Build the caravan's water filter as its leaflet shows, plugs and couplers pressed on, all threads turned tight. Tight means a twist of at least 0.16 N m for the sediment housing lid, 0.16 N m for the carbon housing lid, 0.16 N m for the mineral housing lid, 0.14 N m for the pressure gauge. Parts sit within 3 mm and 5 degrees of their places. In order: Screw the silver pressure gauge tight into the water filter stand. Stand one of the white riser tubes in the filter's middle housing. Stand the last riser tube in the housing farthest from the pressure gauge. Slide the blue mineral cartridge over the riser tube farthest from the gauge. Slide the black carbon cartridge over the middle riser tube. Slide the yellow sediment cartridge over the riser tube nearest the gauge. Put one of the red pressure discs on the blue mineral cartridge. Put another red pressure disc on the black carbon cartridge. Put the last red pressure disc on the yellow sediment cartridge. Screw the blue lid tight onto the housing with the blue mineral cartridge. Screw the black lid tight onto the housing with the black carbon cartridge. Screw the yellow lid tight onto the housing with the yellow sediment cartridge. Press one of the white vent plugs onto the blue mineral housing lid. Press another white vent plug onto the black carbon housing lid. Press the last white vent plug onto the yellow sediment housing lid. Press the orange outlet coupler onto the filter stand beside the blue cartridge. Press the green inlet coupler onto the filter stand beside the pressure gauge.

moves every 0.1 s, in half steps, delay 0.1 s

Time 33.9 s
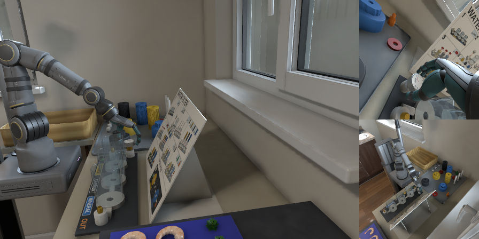C518 R447596489500600501600500502054t512506604i518572605m503573605e354507487

R500502496498420500500
R500500498500408500500
R502498498500392498500
R504496498500376498500
R504498496500366498500
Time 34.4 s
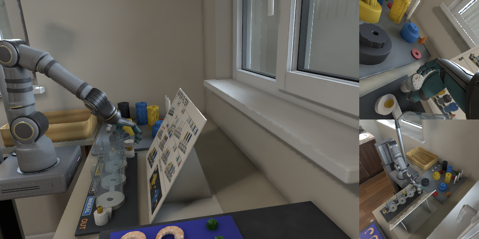C518 R446596489499600500573501569054t512506604i518572605m503573605e365507480

R502500496502362498500e612522497
R500500496502362500500
R498500498502362500500
R498500498500362502500
R500500498500362502500
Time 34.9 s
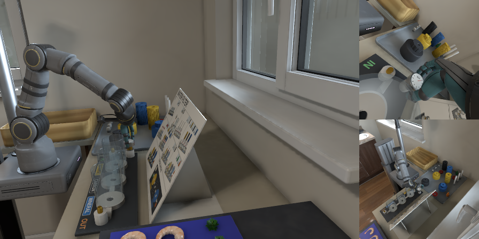C518 R447596489501600500487500599054t512506604i518572605m503573605e384512480

R502500498500362500500
R502500498500362500500
R502500500500362500500
R502500500500376502500
R500500500500398502500e516512501
